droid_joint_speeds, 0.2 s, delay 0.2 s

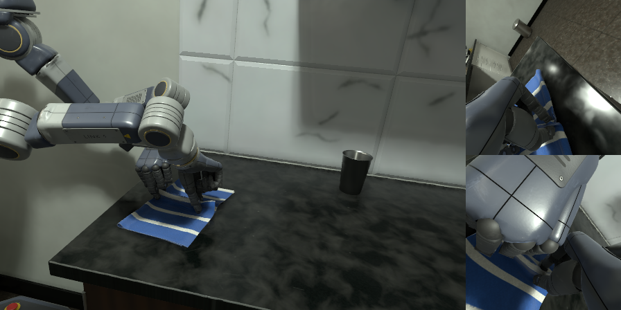R joints -36 63 47 46 -7 -79 -84, 623 76 860, 20 -3 -98, 12 99 -1, 0, tips 15 37 126, 19 52 126, 6 44 66, -10 40 59, -21 39 54. L joints 27 45 -46 80 65 -89 -72, 520 83 859, 20 -2 -98, 11 99 0, 1, tips 14 -27 124, 18 -43 123, 6 -44 64, -10 -41 58, -21 -41 52. Torso joints 543. Camera 795 -523 1219, -17 92 -36, 98 21 7

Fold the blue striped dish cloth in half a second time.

[0.06, 0.20, -0.11, 0.31, -0.03, -0.51, 0.07, 1.00, 0.000, 0.000, 0.000, 0.000, 0.000, 0.000, 0.000, 0.005, -0.005, 0.000, 0.004, -0.005, -0.002, 0.005, -0.004, -0.30, 0.38, 0.14, 0.11, 0.12, -0.18, 0.52, 1.00, -0.003, 0.012, 0.003, -0.003, -0.008, 0.003, 0.000, 0.000, 0.014, 0.001, -0.002, 0.009, -0.002, 0.001, 0.006, 0.000]
